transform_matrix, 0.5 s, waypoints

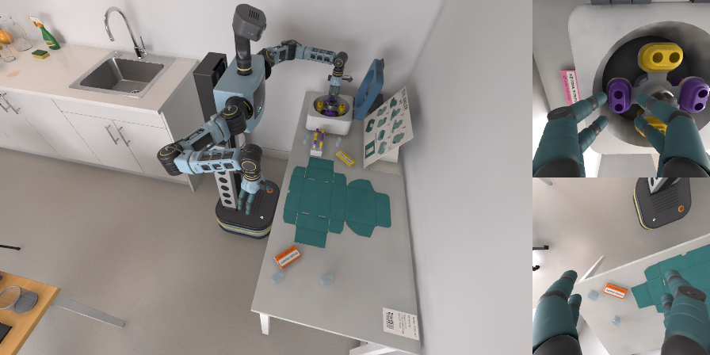R 218 -471 272, 0 0 -100, 34 94 0, 112, tips 19 -66 131, 19 66 131, -19 66 131, -19 -66 131. L 454 451 147, 1 0 -100, -1 -100 0, 37, tips 19 27 131, 19 -27 131, -19 -26 131, -19 27 131. Base. Camera 403 -987 1094, -16 59 -79, 97 25 -1
right matrix: -0.939 0.344 0.002 0.218 0.344 0.939 -0.001 -0.471 -0.002 0.000 -1.000 0.272; gripper: 0.112; thumb: 0.019 -0.066 0.131; index: 0.019 0.066 0.131; middle: -0.019 0.066 0.131; ring: -0.019 -0.066 0.131
left matrix: 1.000 -0.014 0.006 0.454 -0.014 -1.000 -0.001 0.451 0.006 0.001 -1.000 0.147; gripper: 0.037; thumb: 0.019 0.027 0.131; index: 0.019 -0.027 0.131; middle: -0.019 -0.026 0.131; ring: -0.019 0.027 0.131
base: 0.000 0.000 0.000

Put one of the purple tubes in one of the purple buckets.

right matrix: -0.939 0.344 0.002 0.218 0.344 0.939 -0.002 -0.471 -0.003 -0.001 -1.000 0.272
left matrix: 0.878 -0.478 -0.002 0.409 -0.478 -0.878 0.001 0.277 -0.002 0.000 -1.000 0.158; gripper: 0.038; middle: -0.019 -0.027 0.131; ring: -0.019 0.026 0.131
